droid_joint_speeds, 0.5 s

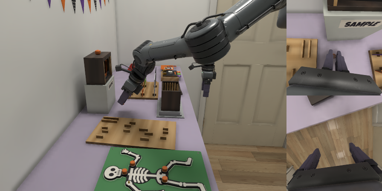R joints 71 4 -108 82 -68 -16 -47, 391 27 23, 0 1 -100, 57 -82 -1, 94. L joints 22 58 -36 86 -41 -42 -76, 547 495 63, 47 24 -85, 45 -89 0, 14. Torso joints 574. Base. Camera -149 1039 441, 66 -65 -37, -70 -71 -1

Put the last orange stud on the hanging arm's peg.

[0.00, 0.00, 0.00, 0.00, 0.00, 0.00, 0.00, 0.00, -0.71, 0.71, 0.16, 0.41, 0.18, 0.16, 0.86, 1.00, 0.000, 0.000, 0.000, 0.000]
